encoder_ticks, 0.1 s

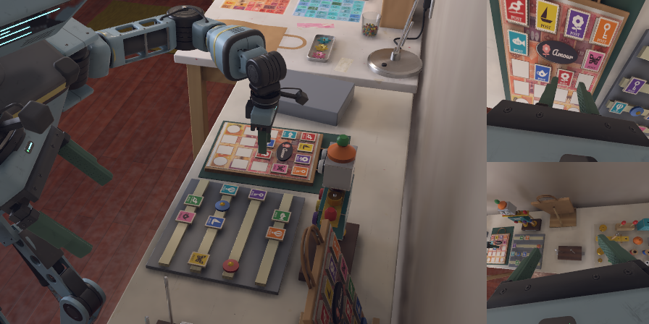R joints -15 141 75 75 118 -72 10, 609 -209 452, 54 36 -76, 50 -87 -5, 110. L joints 101 77 -71 101 86 -93 42, 459 475 60, -1 1 -100, 32 -95 -1, 37. Torso joints 387. Base. Camera 1055 -569 951, -42 66 -62, 85 53 -1
1878,3658,2898,2906,3395,1223,2157,110,3197,2924,1237,3203,3031,989,2531,37,387,0,0,2048

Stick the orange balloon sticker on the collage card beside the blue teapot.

1874,3656,2897,2909,3394,1227,2158,110,3225,2864,1229,3188,3027,964,2574,40,389,0,0,2048
